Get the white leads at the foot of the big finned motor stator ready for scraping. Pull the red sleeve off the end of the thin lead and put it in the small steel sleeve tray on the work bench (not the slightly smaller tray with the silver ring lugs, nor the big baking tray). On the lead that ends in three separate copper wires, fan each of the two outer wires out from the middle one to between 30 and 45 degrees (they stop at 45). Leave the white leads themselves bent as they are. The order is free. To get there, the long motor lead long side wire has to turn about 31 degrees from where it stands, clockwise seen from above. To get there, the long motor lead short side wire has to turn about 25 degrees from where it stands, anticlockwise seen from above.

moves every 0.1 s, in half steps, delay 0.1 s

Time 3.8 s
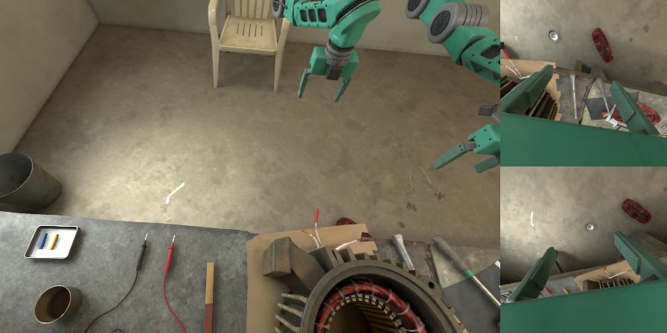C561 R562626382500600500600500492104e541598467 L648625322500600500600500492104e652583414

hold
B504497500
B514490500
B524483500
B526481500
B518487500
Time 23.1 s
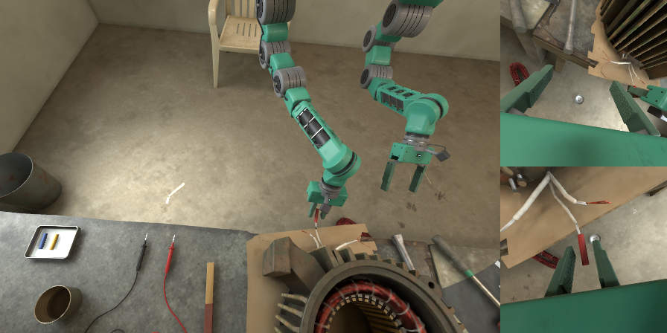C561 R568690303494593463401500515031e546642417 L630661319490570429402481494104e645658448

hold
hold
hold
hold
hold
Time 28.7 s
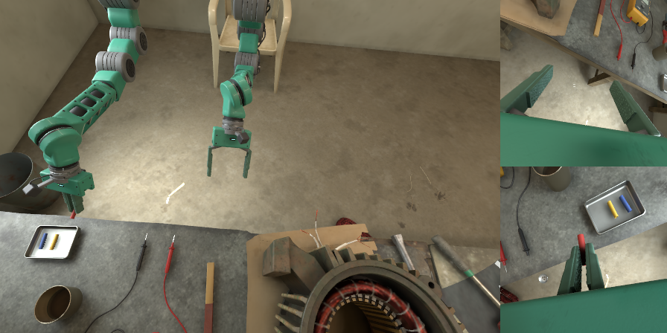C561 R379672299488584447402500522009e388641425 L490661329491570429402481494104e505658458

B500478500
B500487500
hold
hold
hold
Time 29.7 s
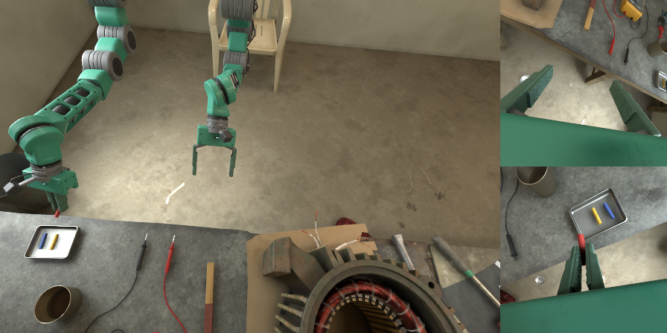C561 R369672300488584447402500522009e378641426 L480661329491570429402481494104e495658459

R486526469
R475554437500502500500
R468568420
R470560421498504501500
R475566438
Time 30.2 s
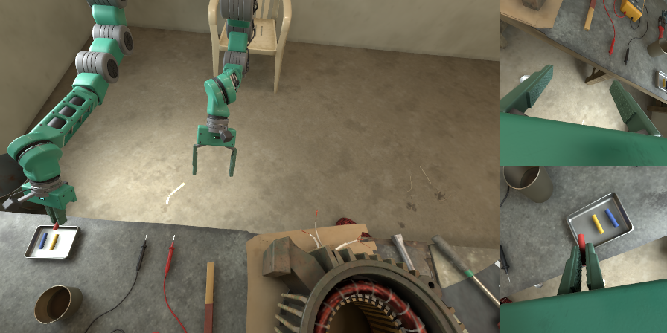C561 R366681290488584447403500523009e377636418 L480661329491570429402481494104e495658459

R485568456
R491560478e494492473 Le500498500
R497542489498500501508
R499524496
R499510498
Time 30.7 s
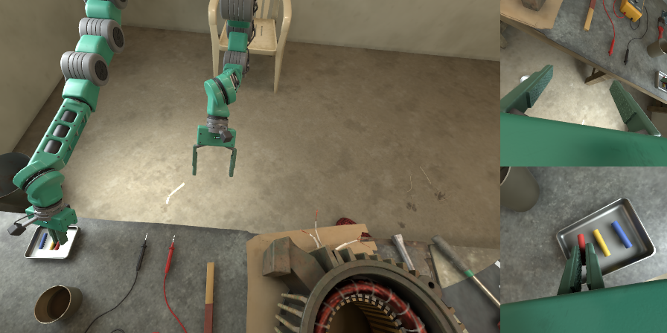C561 R362695280487584447403500524009e375630407 L480661329491570429402481494104e495658459

hold
R500502500
hold
hold
hold
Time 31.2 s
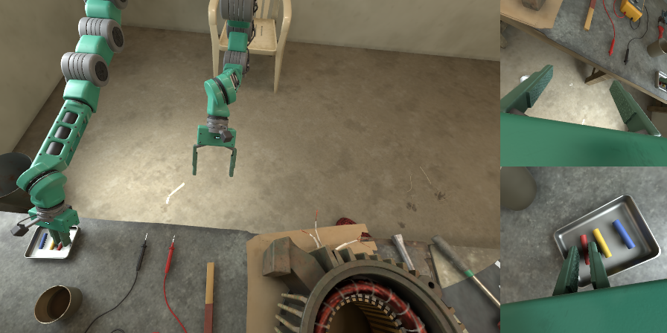C561 R362697280487584447403500524017e375630407 L480661329491570429402481494104e495658459

hold
hold
R502474506
R502448512502500499540
R504432522500500500540
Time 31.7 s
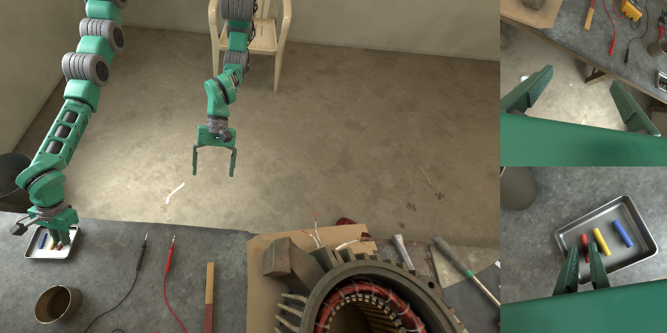C561 R362694281487584447403500524017e375631408 L480661329491570429402481494104e495658459

R507438531500500500540
R512438548500500500540
R516436560502500499540
R517436564502500499540e506536548 Le500498500
R516438560500500500540
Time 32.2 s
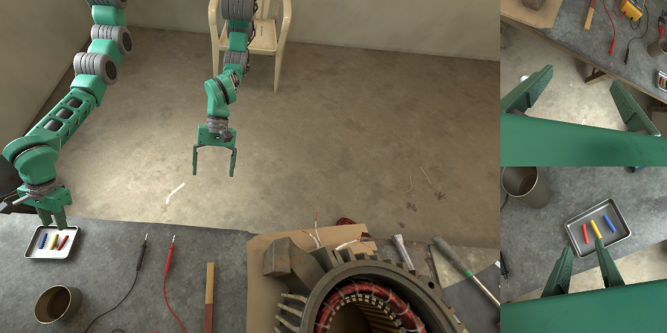C561 R365677292487584447403500524042e376637417 L480661329491570429402481494104e495658459

R510460539500500500540
R503484518502500499540
R501500502502500499539
hold
hold
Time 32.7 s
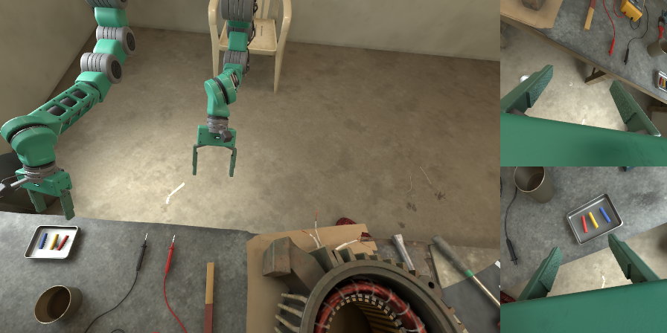C561 R367671298487584447403500524087e377642423 L480661329491570429402481494104e495658459

R500500500
hold
hold
hold
hold
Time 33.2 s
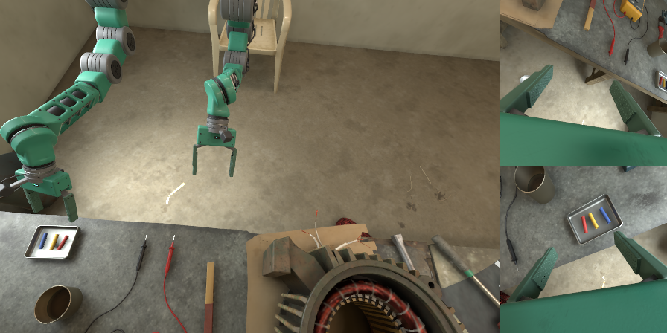C561 R367670298487584447403500524104e377641423 L480661329491570429402481494104e495658459

hold
hold
hold
hold
hold
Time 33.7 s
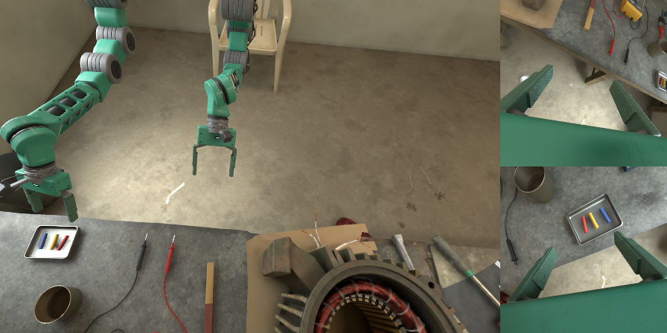C561 R367670298487584447403500524104e377641423 L480661329491570429402481494104e495658459

hold
hold
hold
hold
hold
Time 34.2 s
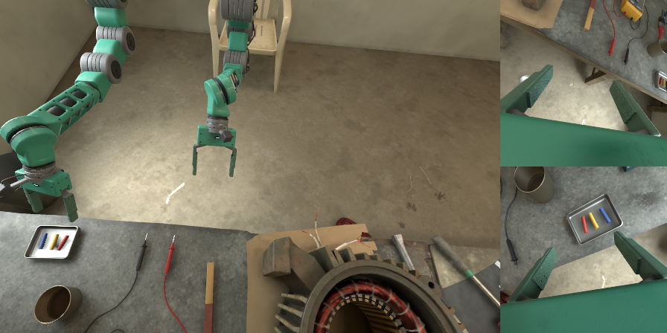C561 R367670298487584447403500524104e377641423 L480661329491570429402481494104e495658459

done
